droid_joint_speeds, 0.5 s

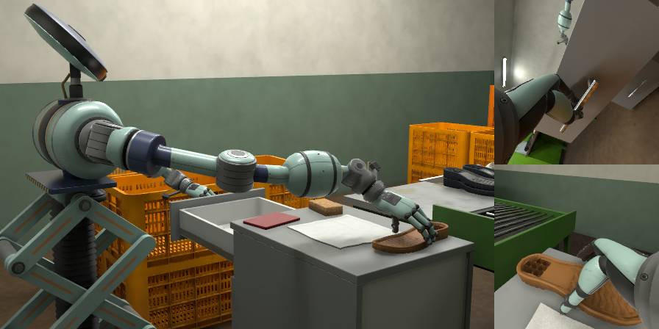R joints 73 51 -68 40 37 -53 95, 703 -683 173, 48 -4 -88, 11 -99 10, 96, tips 15 -12 123, 21 106 124, 4 106 125, -13 107 122. L joints 81 48 -123 68 -159 -42 -155, 625 248 41, 51 -36 -78, 0 91 -42, 3, tips 15 -39 124, 21 -55 127, 4 -59 125, -13 -55 121. Torso joints 221. Camera -448 -1662 614, 54 83 -17, 84 -55 -1

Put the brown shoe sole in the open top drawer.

[-0.01, -0.05, 0.00, -0.09, 0.00, 0.05, -0.02, 0.00, 0.000, 0.000, 0.000, 0.000, 0.000, 0.000, 0.000, 0.000, 0.000, 0.000, 0.000, 0.000, 0.00, 0.00, 0.00, 0.00, 0.00, 0.00, 0.00, 1.00, -0.003, 0.000, 0.000, 0.000, 0.000, 0.000, 0.000, 0.000, 0.000, 0.000, 0.000, 0.000, 0.000]
